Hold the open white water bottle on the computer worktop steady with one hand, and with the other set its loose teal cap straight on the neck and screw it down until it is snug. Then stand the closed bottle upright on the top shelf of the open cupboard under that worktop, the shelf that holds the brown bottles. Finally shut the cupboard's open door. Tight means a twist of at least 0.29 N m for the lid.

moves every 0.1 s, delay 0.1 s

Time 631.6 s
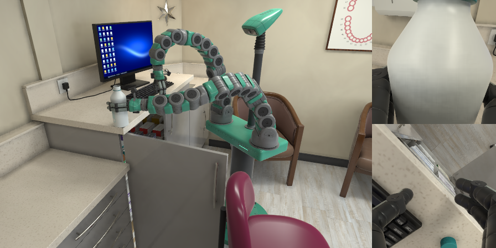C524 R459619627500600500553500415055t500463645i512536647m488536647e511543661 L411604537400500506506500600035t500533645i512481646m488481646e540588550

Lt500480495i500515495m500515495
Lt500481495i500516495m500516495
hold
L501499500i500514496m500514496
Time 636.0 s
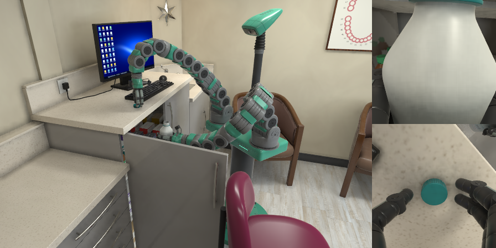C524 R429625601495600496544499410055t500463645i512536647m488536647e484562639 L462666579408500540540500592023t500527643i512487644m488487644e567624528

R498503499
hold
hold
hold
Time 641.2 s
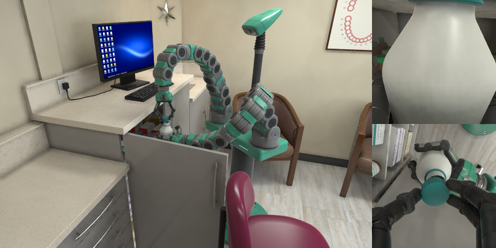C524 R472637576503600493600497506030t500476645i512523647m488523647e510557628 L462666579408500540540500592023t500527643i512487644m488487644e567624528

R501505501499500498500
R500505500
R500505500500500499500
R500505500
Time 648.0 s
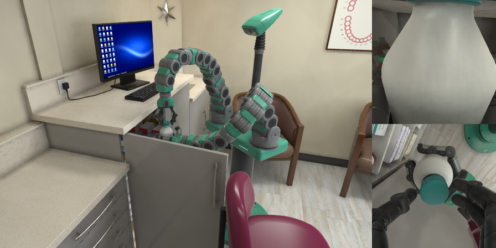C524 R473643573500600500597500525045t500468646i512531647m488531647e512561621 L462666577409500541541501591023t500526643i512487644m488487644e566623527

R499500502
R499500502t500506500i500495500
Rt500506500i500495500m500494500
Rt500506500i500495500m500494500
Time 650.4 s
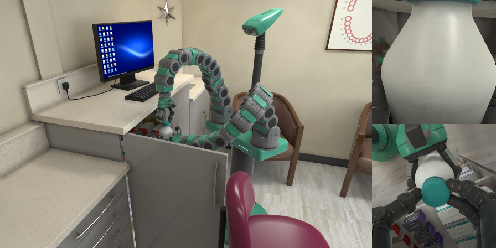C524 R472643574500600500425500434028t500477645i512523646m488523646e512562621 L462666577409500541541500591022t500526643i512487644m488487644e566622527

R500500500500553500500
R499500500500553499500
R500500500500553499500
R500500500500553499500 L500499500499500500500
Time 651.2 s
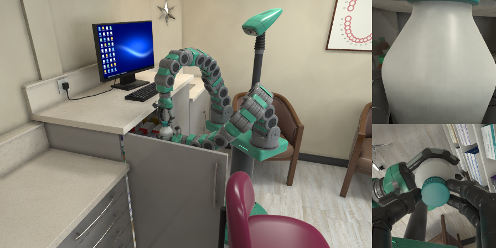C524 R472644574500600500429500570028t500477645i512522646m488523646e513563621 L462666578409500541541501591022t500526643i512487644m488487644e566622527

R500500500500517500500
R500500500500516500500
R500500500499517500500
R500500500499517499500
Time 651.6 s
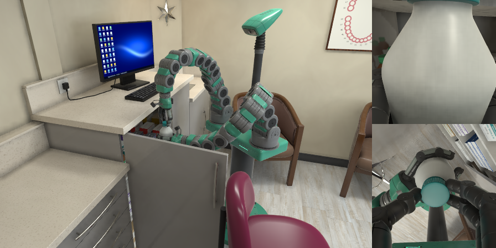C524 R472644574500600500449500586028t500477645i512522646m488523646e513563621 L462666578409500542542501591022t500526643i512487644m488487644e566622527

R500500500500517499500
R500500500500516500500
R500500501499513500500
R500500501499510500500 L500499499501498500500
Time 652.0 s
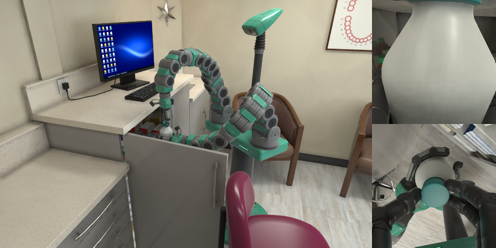C524 R472644573500600500470500595028t500477645i512521646m488523646e513563621 L462666578409500542542502591022t500526642i512487644m488487644e566622527

R500500500500507500500 Lt500483496i500509498m500510497
R500500500500505500500
R500500500500505500500
R500500500500499500500
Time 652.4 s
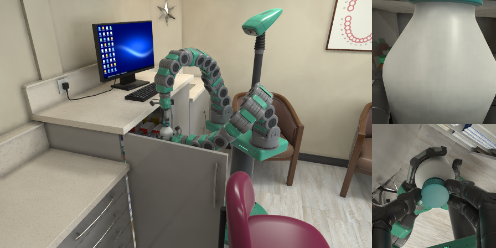C524 R472644574500600500478500598028t500477645i512521646m488523646e513563621 L462666577409500541541501591022t500527643i512488644m488488644e566622527

hold
hold
hold
hold
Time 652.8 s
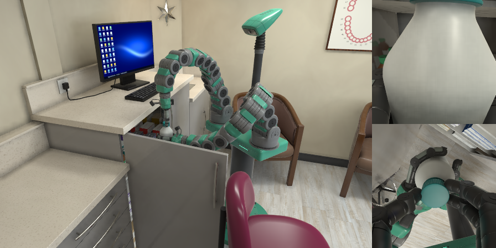C524 R472644573500600500476500597028t500477645i512521646m488523646e513563621 L462666577409500541541501591022t500527643i512488644m488488644e566623527

R500499500t500516494i500491497m500488496
Rt500504499i500498499m500497499
R500498500t500499500i500501500m500501500
R500496500t500498500i500501500m500501500
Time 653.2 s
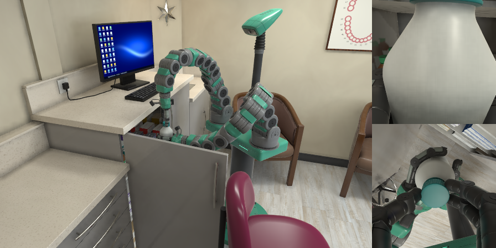C524 R472644573500600500476500597029t500476646i512522646m488524646e513563621 L462666577409500541541501591022t500527643i512488644m488488644e566623527

R501489501t500498500i500502500m500501500
R501481502t500498500i500502500m500502500 L500500501
R502473504t500494499i500507500m500506500
R503467506t500489499i500512500m500512500 L500500502
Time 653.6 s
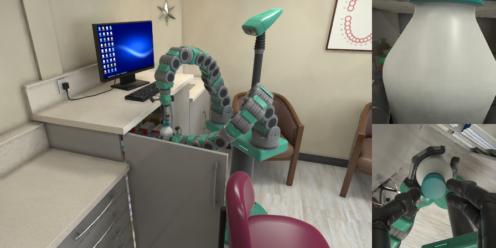C524 R473638574500600500477500597034t500473646i512524646m488526647e513561622 L462666577409500540540501591022t500527643i512488644m488488644e567623527

R505461513t500485500i500517501m500516500 L497505510
R508460521t500482500i500519500m500518500 L493511521
R511467532t500482500i500520500m500519500 L491516531e479514514
R514478541t500487500m500513500 L490518536e470511520
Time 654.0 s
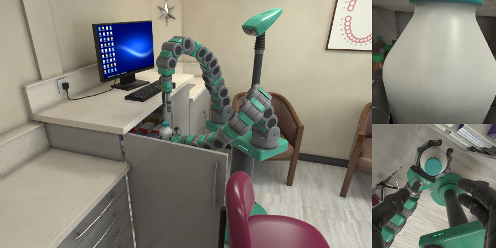C524 R475621581499600499477501597069t500456646i512542647m488543647e516553628 L460670583409499540540501591022t500527643i512488644m488488644e564627529

R515486547i500508500 L488520539e469514523
R516492549 L488521539500499499500e472519525
R516495549 L488523539
R515496549 L488522540500499499500
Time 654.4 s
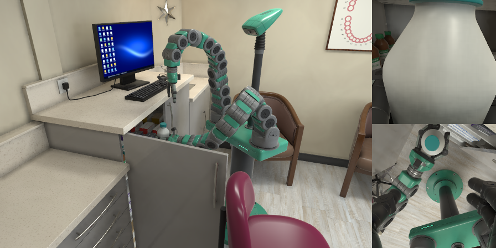C524 R482616601500600499477501597089t500446646i512553647m488553647e528544642 L455679600408500540540500592022t500527643i512488644m488488644e552633538

R515496551 L485519539e469514534
R515496551 L481518537500499499500e465508539
R515496550 L473515532e463502542
R515497549 L465509525e466499542
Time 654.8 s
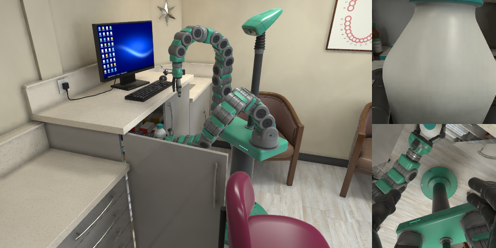C524 R488614623499600499477501597089t500446646i512553647m488553647e539538657 L448688617408500540540500592022t500527643i512488644m488488644e538640553

R515497549 L460504519e470497540
R515496550 L460501515e474497538
R515496550 L463500511e477497534
R515496551 L467499510e480498531
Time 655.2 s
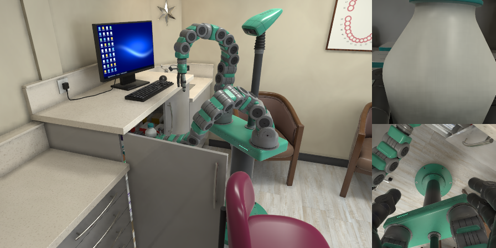C524 R495612644499600499477501597089t500446646i512553647m488553647e549535672 L431690625409500541541500591022t500527643i512488644m488488644e524639570

R515496551 L472499509500498499500e484499527
R514496549 L476499506e489501522
R514497547 L481499505
R513497543 L486498502
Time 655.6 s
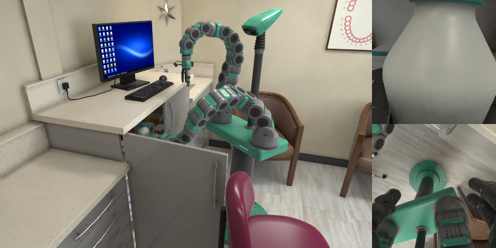C524 R501611665499600499477501597089t500446646i512553647m488553647e559534688 L419691629408500540540500592022t500527643i512488644m488488644e516640582

R511497537 L492497501t500482494i500508498m500508498
R509498532
R507498526
R506498520
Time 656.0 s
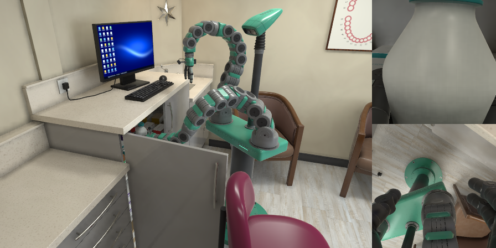C524 R506610681500600499477501597089t500446646i512553647m488553647e566534699 L416691630408500539539500592021t500526643i512488644m488488644e514640585

R503499511
hold
hold
hold
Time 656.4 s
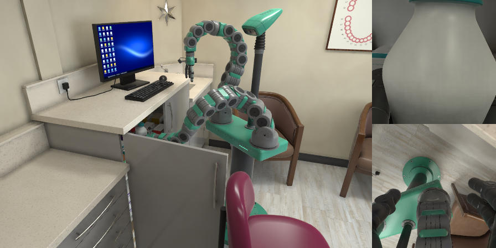C524 R507609685500600500477500597089t500446646i512553647m488553647e567534702 L416690629408500539539500592022t500526643i512488644m488488644e515640585

L500500500
L500503500
L500505500
L500505500
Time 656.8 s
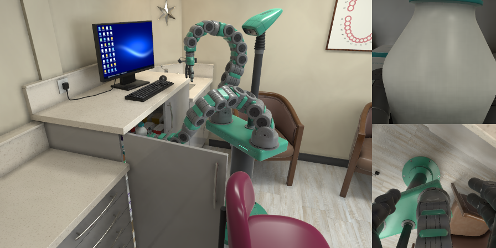C524 R507609685500600500477500597089t500446646i512553647m488553647e567534702 L416692629408500539539500592022t500526643i512488644m488488644e514640585

L500499500
hold
hold
L500500500
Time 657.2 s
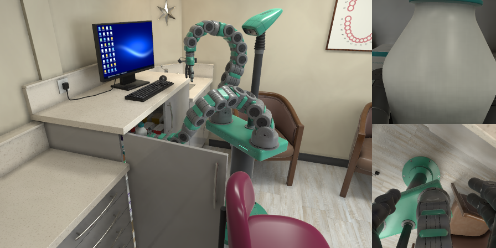C524 R507609685500600500477500597089t500446646i512553647m488553647e567534702 L416692629408501539539500592022t500526643i512488644m488488644e514640585

hold
hold
Lt500483495
L500500500500500500500t500492498i500504499m500504499
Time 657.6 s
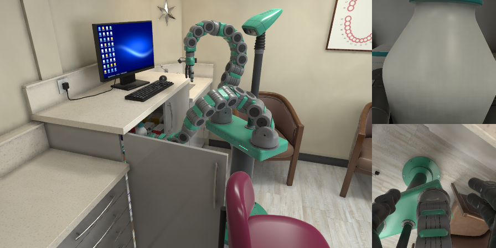C524 R507609685500600500477500597089t500446646i512553647m488553647e567534702 L416692629408500539539500592022t500526643i512488644m488488644e514640585

Lt500501500i500499500m500499500
hold
Lt500501500i500498500m500498500
Li500498500m500498500
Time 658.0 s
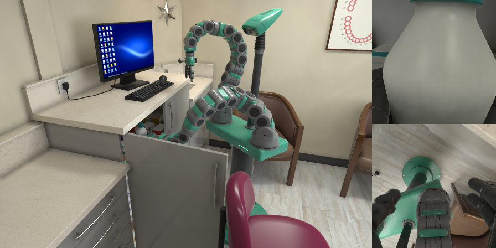C524 R507609685500600500477500597089t500446646i512553647m488553647e567534702 L416692629408500539539500592027t500530643i512486644m488486645e514641585

Lt500501500i500497500m500497500
Lt500510501i500483501m500483501
Lt500519501i500472501m500472501
Lt500526501i500470501m500471501
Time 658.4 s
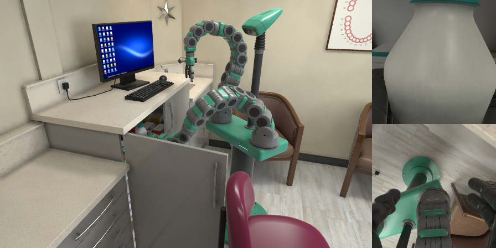C524 R507609685500600500477500597089t500446646i512553647m488553647e567534702 L416692630408500539539500592041t500535644i512477645m488477645e514640585

Lt500524501i500476501m500476501
Lt500514500i500483500m500483500
Lt500506500i500490500
Lt500499500i500495500
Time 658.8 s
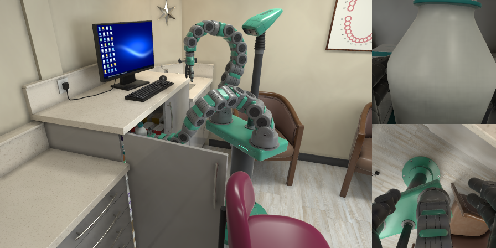C524 R507609685500600500477500597089t500446646i512553647m488553647e567534702 L416692629408500539539500592094t500560645i512448646m488449647e514640585

Lt500497500
Lt500496500
hold
L502500499
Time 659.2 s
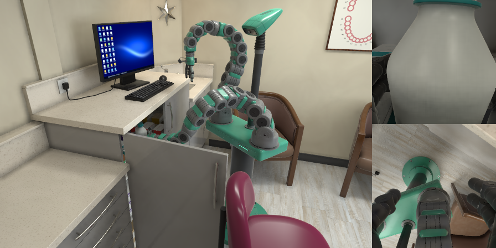C524 R507609685500600500477500597089t500446646i512553647m488553647e567534702 L416692629408500539539500592095t500557645i512445646m488446646e514640585

L506500498
L509500497
L510500496
L511499494
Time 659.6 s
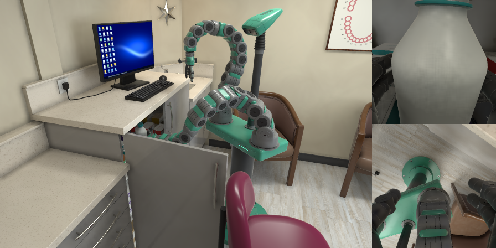C524 R507609685500600500477500597089t500446646i512553647m488553647e567534702 L419692629408500539539500592094t500556645i512445646m488446646e516640583

L513499493
L519500491
L526501489
L533501486e518501468
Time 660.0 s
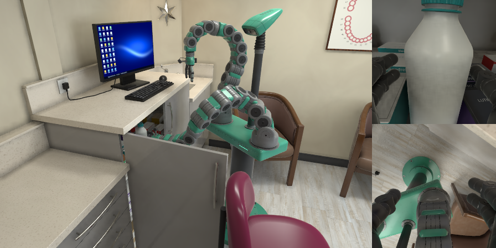C524 R507609685500600500477500597089t500446646i512553647m488553647e567534702 L427691625408500538538500592094t500556645i512445646m488446646e520641576

L540501482e522502461
L544500481e527505458
L545500480e530507458
L539500482
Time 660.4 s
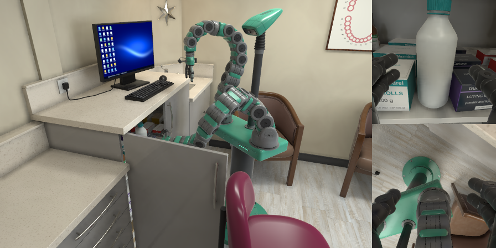C524 R507609685500600500477500597089t500446646i512553647m488553647e567534702 L444691618407500537537500593094t500556645i512445647m488446646e531642561

L531500487
L520501492
L508501496
hold
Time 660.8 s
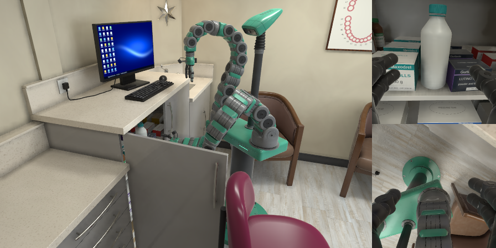C524 R507609685500600500477500597089t500446646i512553647m488553647e567534702 L456691613408500538538500592094t500556645i512445646m488446646e541644549

hold
hold
L501499498i500501500m500502500
L507491491497503497500t500494500i500506500m500507500
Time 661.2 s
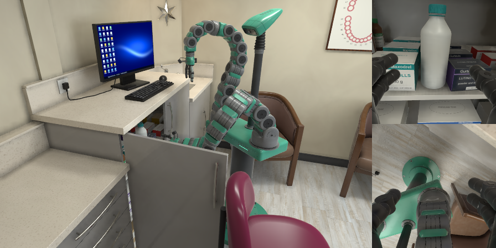C524 R507609685500600500477500597089t500446646i512553647m488553647e567534702 L456691613408500539539500592094t500556645i512445647m488446646e541644549

L514481483494505493500t500488500i500512500m500513500
L519473476492507490500i500512500m500513500
L522470474491509489500t500492500i500512500m500513500
L523468472491509488500t500495500i500512500m500512500
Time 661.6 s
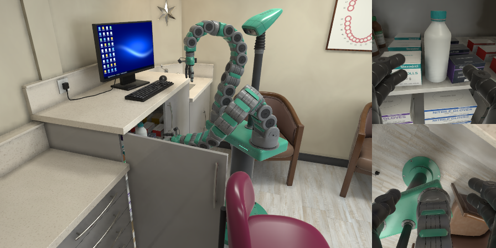C524 R507609685500600500477500597089t500446646i512553647m488553647e567534702 L462683605412513545546504589072t500546645i512456646m488458646e550632541

L523469472491509488500t500496500i500512500m500512500
L522470472490509488500t500494500i500511500m500505500
L522470471490508488500t500491500i500505500m500505500e513421518
L522468471490508488500t500488500i500505500m500504500e509423526
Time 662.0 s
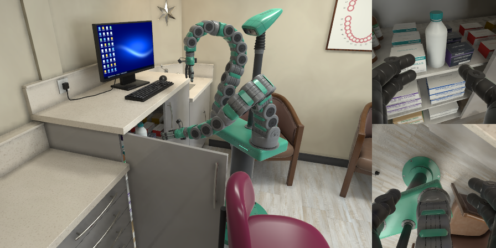C524 R507609685500600500477500597089t500446646i512553647m488553647e567534702 L472670593422534552557507582055t500540645i512469647m488468646e564604538

L523468470490509488500t500497500m500503500e507430531
L526466467489510486500t500499500i500501500m500500501e507437532
L529463464487511485500t500497500i500501500m500501500e509445527
L530463461486513486500t500492499i500505499m500504499e504454524
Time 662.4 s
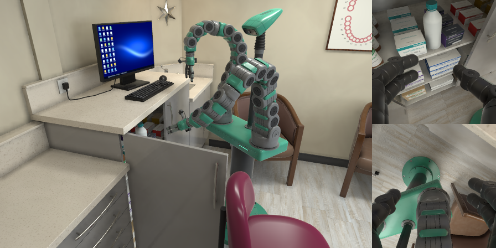C524 R507609685500600500477500597089t500446646i512553647m488553647e567534702 L483656580437556554569507572046t500534645i512472647m488471647e568574550

L530466458485515487500t500499500i500501500m500501500e496464521
L530469457484516488500t500499500e493473513
L530471456484518489500t500500501
L529474455484520490500
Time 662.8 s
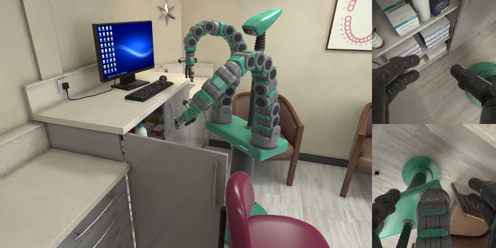C524 R507609685500600500477500597089t500446646i512553647m488553647e567534702 L496642561461578549584509554041t500531645i512473646m488472646e569557559

L528478453483521492500t500499500i500499500
L526483454483522494500
L524487455484523495500
L523490455485524496500
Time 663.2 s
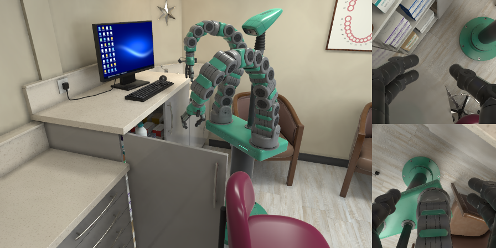C524 R507609685500600500477500597089t500446646i512553647m488553647e567534702 L508633541483592536597509523040t500529645i512472647m488472647e566552557

L523492456485524498500
L522493457484524498500
L521495456484524498500
L518495452485523498500
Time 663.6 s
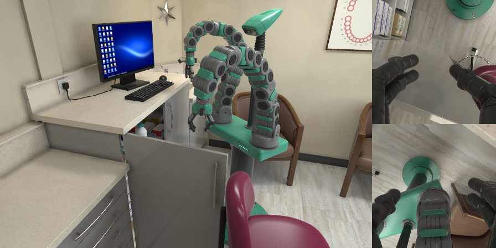C524 R507609685500600500477500597089t500446646i512553647m488553647e567534702 L518629522495598518599507487040t500529645i512472647m488472647e565551553

L512495447486521499500
L501497444488516500500
L490500443490510501500
L482501445493504502500
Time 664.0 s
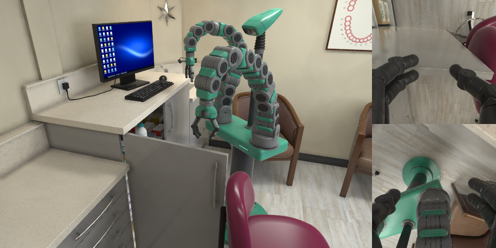C524 R507609685500600500477500597089t500446646i512553647m488553647e567534702 L521627499499600501592502460040t500529645i512472647m488472647e564553547

L479507449496501503500
L482521459498500502500
L488536473500500500500
L494542488501500498500
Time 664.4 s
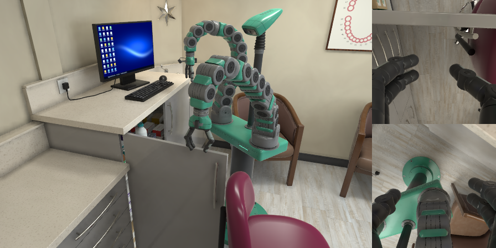C524 R507609685500600500477500597089t500446646i512553647m488553647e567534702 L513633479497600497591502458040t500529645i512472647m488472647e558564529

L499540499502500498500
L501532503502500498500
L502524503
L501513502
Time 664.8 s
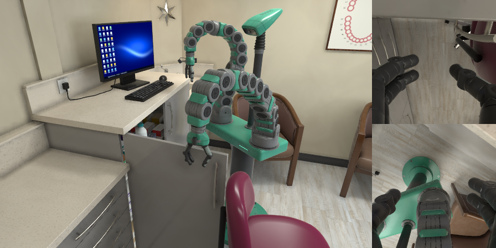C524 R507609685500600500477500597089t500446646i512553647m488553647e567534702 L513648478500600500591500458040t500529645i512472647m488472647e555571525

L499503501500500500500
hold
L500500500
L501500501
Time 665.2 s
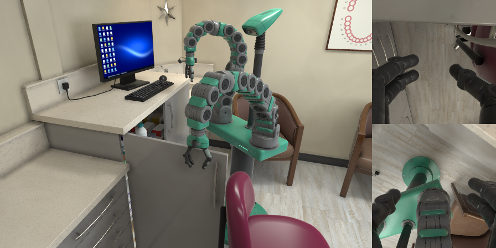C524 R507609685500600500477500597089t500446646i512553647m488553647e567534702 L513650479500600500591500458040t500529645i512472647m488472647e554572525

L503500506501499500500
L506501513502498500500
L509501519502496499500
L511500524502495498500
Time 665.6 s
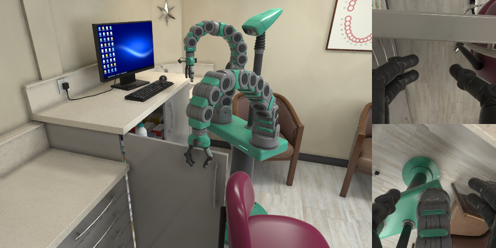C524 R507609685500600500477500597089t500446646i512553647m488553647e567534702 L515651482500600502592501460040t500529645i512472647m488472647e555571527

L512500527503494499500
L513501531504493499500
L513500537505492498500
L514501541506491498500e505490525
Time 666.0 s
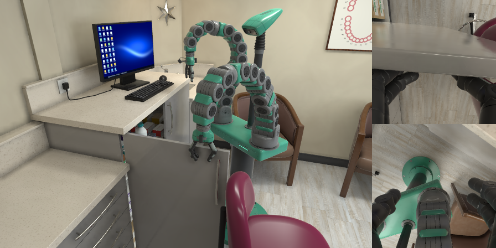C524 R507609685500600500477500597089t500446646i512553647m488553647e567534702 L520651495501600506595501470041t500529645i512472646m488472647e558565536

L514500545508489498500e506489526
L514500549509487497500
L510499552510486498500
L508499553510485499500
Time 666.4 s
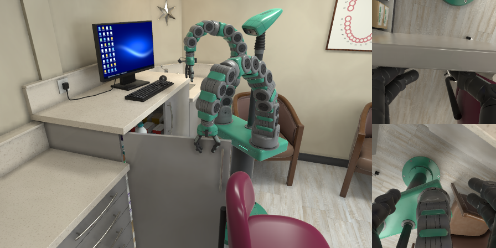C524 R507609685500600500477500597089t500446646i512553647m488553647e567534702 L526652515502599516599501487040t500529645i512472646m488472647e561560547

L504500554510485499500
L501499555510485499500
L498499554510486500500
L496500553510486501500e508496523
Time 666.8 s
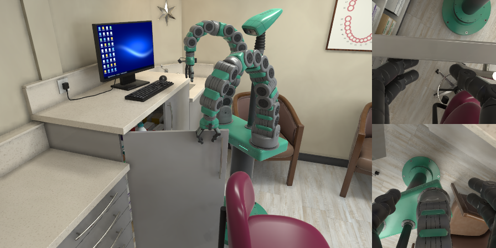C524 R507609685500600500477500597089t500446646i512553647m488553647e567534702 L527651539497596529599501510040t500529645i512472646m488472647e566555559

L493500554510485502500e508497524
L490499554510485502500e509497524
L487500553510485502500e509498522
L484499552509486503500e509499522
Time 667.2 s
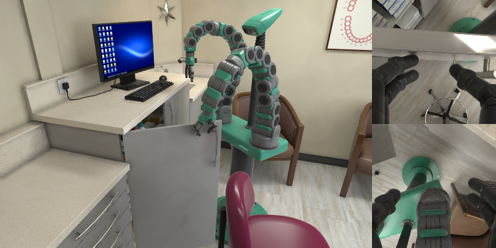C524 R507609685500600500477500597089t500446646i512553647m488553647e567534702 L524652562486591540595500532040t500529645i512472646m488472647e570554570

L481500551509486504500e509500521
L478500550509485505500e508501521
L476500548509485505500
L473499547508485505500
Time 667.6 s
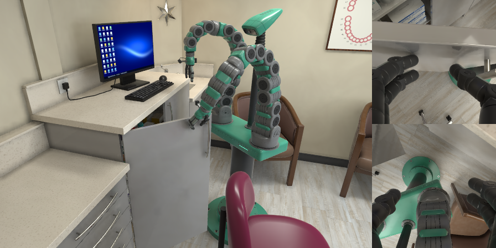C524 R507609685500600500477500597089t500446646i512553647m488553647e567534702 L515652584471584546585500552041t500529645i512472646m488472647e574554580

L470500546507485505500
L468500544506485506500
L467500541506485506500
L466500539505486506500
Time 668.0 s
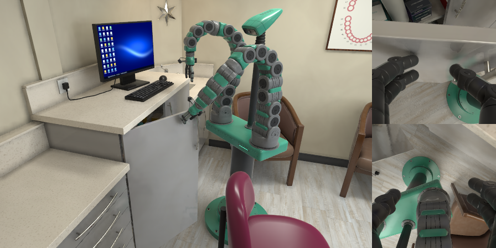C524 R507609685500600500477500597089t500446646i512553647m488553647e567534702 L501651603455576546572500570041t500529645i512472646m488472647e576555587

L465500535504487506500e493506509
L465500531503487505500e490507509
L467500527502487504500
L468500524501488504500
